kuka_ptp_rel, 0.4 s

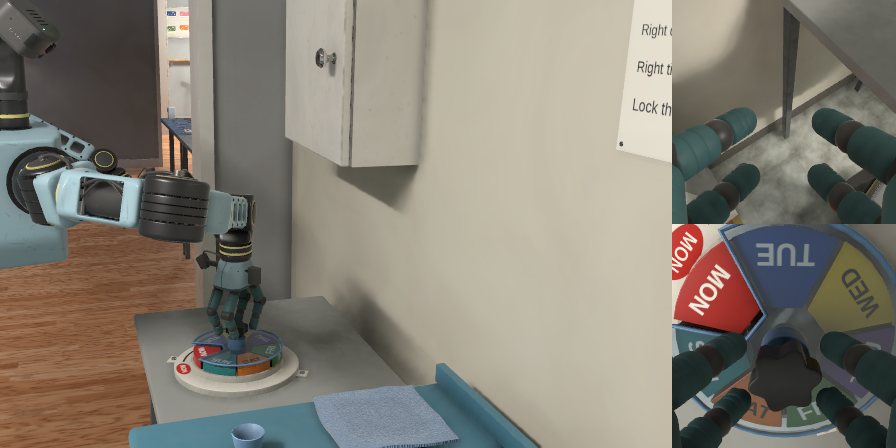R joints 104 72 -118 127 -95 76 -153, 375 -266 937, 0 0 -100, 89 46 0, 39, tips 19 -28 131, 19 28 130, -19 27 131, -19 -28 131. L joints 25 105 -49 128 130 -20 36, 430 270 994, 51 -57 -64, -74 -67 0, 29, tips 19 23 131, 19 -23 131, -19 -22 131, -19 22 131. Torso joints 731. Base. Camera -174 -1473 1490, 52 82 -26, 85 -53 3

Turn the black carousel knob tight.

R: GRIP(22.6)
R: SET_thumb({thumb_x 0.0, thumb_y 10.5, thumb_z 0.1})
R: SET_index({index_x 0.0, index_y -9.1, index_z 0.1})
R: SET_middle({middle_x 0.0, middle_y -5.4, middle_z 0.1})
R: SET_ring({ring_x 0.0, ring_y 10.5, ring_z 0.1})
